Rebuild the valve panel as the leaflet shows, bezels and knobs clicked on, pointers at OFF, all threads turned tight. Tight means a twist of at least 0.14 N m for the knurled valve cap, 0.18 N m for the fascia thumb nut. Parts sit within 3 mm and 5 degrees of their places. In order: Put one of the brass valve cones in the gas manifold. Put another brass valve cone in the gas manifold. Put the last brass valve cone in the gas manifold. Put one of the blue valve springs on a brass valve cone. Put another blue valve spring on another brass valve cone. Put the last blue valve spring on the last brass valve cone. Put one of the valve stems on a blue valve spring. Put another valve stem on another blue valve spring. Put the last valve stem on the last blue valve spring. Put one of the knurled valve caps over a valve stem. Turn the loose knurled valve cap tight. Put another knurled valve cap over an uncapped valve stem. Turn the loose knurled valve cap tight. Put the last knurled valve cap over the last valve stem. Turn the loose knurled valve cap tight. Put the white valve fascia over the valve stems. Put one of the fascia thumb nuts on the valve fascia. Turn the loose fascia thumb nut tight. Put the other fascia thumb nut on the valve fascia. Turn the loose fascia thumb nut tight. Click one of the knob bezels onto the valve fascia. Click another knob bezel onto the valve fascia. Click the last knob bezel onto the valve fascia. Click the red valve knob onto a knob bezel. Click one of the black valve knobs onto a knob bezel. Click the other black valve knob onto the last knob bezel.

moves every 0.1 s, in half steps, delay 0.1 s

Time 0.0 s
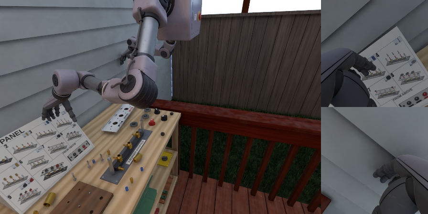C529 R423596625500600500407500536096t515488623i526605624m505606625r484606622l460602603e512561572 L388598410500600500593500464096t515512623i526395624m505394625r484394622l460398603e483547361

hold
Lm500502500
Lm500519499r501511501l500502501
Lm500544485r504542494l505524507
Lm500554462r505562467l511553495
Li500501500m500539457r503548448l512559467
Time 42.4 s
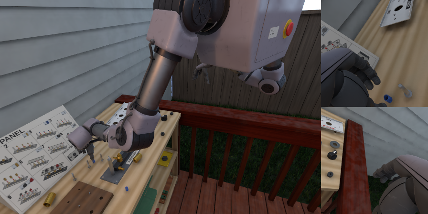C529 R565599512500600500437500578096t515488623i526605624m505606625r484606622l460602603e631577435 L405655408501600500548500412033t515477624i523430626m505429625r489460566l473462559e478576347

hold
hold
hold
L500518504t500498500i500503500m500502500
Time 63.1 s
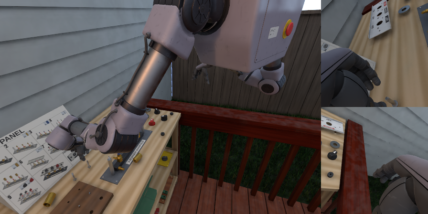C529 R565599512500600500437500578096t515488623i526605624m505606625r484606622l460602603e631577435 L402648399501600501515501401029t515475624i522432625m505431625r489460566l473462559e468569339

hold
hold
L502516504t500498500m500501500
L504532504t500495500i500503500m500504500
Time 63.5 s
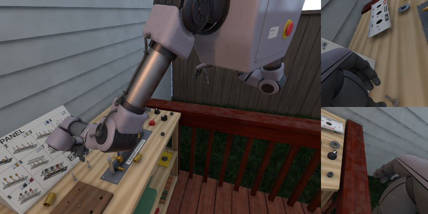C529 R564599512500600500437500578096t515488623i526605624m505606625r484606622l460602603e631577435 L401649399500600500515500401028t515475624i522432625m505431625r489460566l473462559e468569340

L505538505t500495500m500504500
L502534502t500495500i500503500m500505500
L500530500t500496500i500503500m500505500
L500528500t500496500i500503500m500505500
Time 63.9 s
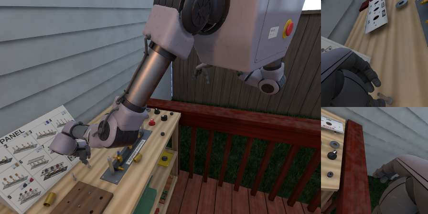C529 R565599512500600500437500578096t515488623i526605624m505606625r484606622l460602603e631577435 L402655400500600500515500401019t515469624i522435625m505436625r489460566l473462559e468570344

L500518502t500496500i500503500m500505500
Lt500496500i500503500m500505500
Lt500496500i500503500m500505500
L500500498t500496500i500504500m500505500
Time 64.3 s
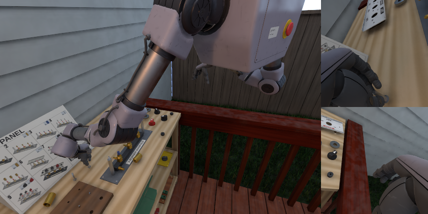C529 R564599512500600500437500578096t515488623i526605624m505606625r484606622l460602603e631577435 L402658400500600501515500401007t515464624i522439625m505444625r489460566l473462559e467570348

Lt500495500i500504500m500505500
Lt500495500i500504500m500505500
Lt500497500i500504500m500503500
L502498500t500496498i500501499m500501499
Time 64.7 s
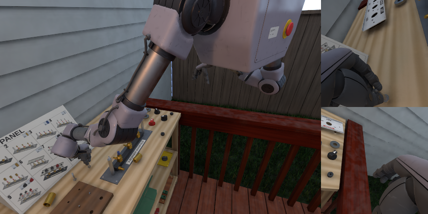C529 R564599512500600500437500578096t515488623i526605624m505606625r484606622l460602603e631577435 L402658400500600500515500401000t515460625i521442626m505449626r489460566l473462559e467570348

L510482501t501493498i500502499m500501499r500500497l500500498
L522466501t501494498
L547452505t501494498i500505499m500502499r500500497l500500497
L571448508502500502500r500500497
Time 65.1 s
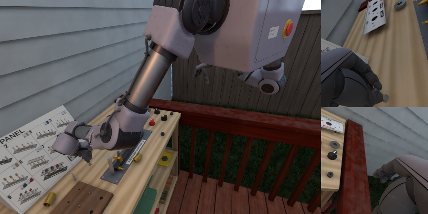C529 R564599512500600500437500578096t515488623i526605624m505606625r484606622l460602603e631577436 L405653400500600500515500401000t515458624i521441625m505449625r489460563l473462558e470571343

L586448510504500502500l500500498
L590446510504500500500m500501500r500499498l500499498
L586444510504500500500
L588444510504500500500
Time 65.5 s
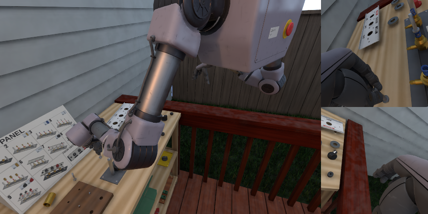C529 R565599512500600500437500578096t515488623i526605624m505606625r484606622l460602603e631577436 L422642402499600502515502401000t515459624i521442626m505450625r489459560l473462555e481573328

L588446508504500500500r500499499l500499499
L582452508504500498500
L563474507504500498500
L541500505
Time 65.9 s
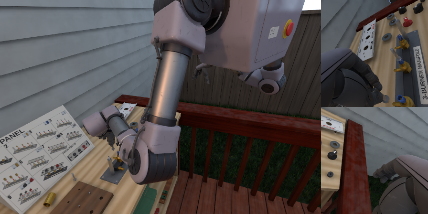C529 R565599512500600500437500578096t515488623i526605624m505606625r484606622l460602603e631577436 L440632404499600505516505401000t515459624i521442626m505450625r488458559l472461554e495572317

L521510504502500500500
hold
Lt501496499m500499500
Ll500501501
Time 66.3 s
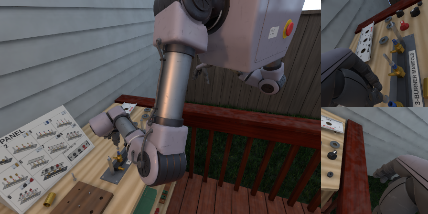C529 R564599512500600500437500578096t515488623i526605624m505606625r484606622l460602603e631577435 L443633404499600505516506401000t515459624i521442626m505450625r488458559l472461554e498573317

Lr500501501
hold
L500502498
L500506498
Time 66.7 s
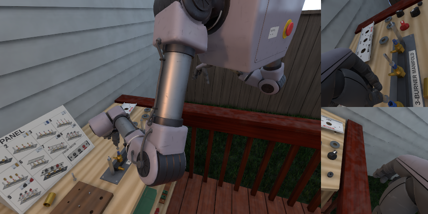C529 R564599512500600500437500578096t515488623i526605624m505606625r484606622l460602603e631577435 L443633404499600506516506401000t515459624i521442626m505449625r489459560l473462554e497573317

L500510496
L500512498
L500512498
L500512500
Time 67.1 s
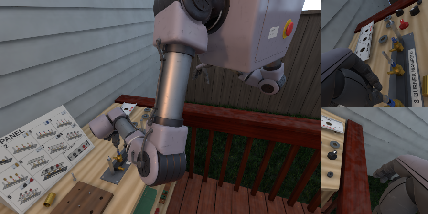C529 R565599512500600500437500578096t515488623i526605624m505606625r484606622l460602603e631577435 L442635403499600506516506401000t515459624i521442626m505449625r489459560l473462554e498574318

L500512500
L500510500
L500506500
hold
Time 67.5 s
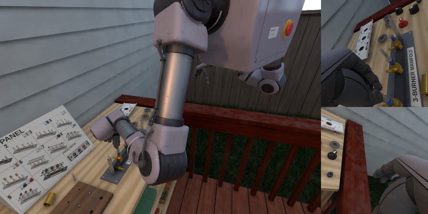C529 R565599512500600500437500578096t515488623i526605624m505606625r484606622l460602603e631577435 L442637403499600506516506401000t515459624i521442626m505449625r489459560l473462554e498574319

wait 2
Lt501498499i500502499
Lt500501500i500499500
Lm500499500
Lt500501500
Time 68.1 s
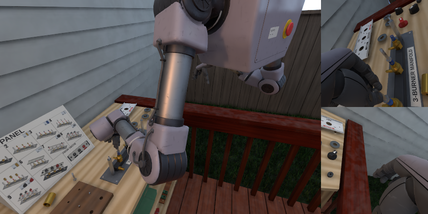C529 R564599512500600500437500578096t515488623i526605624m505606625r484606622l460602603e631577435 L442637403499600506516506401000t515460624i521441626m505449625r489459560l473462554e498574319

Lt500501500i500499500m500498500
L500498500t500502500i500498500m500497500
L500496500t500506500i501495500m500493500r500500501
L500490500t500509500i501493500m500489500r500501503l500501503
